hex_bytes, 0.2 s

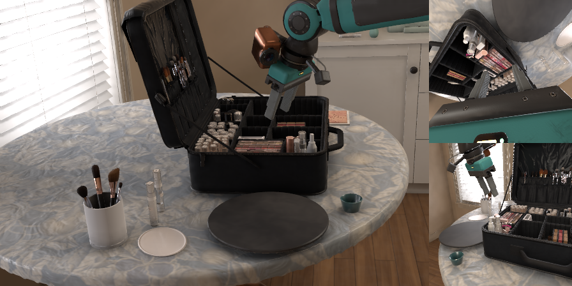R 114 408 1240, -28 93 25, -64 1 -77, 50. Camera 625, -3 36 93, 100 7 0

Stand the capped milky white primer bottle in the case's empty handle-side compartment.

76DA3B8BC79470071A8B9
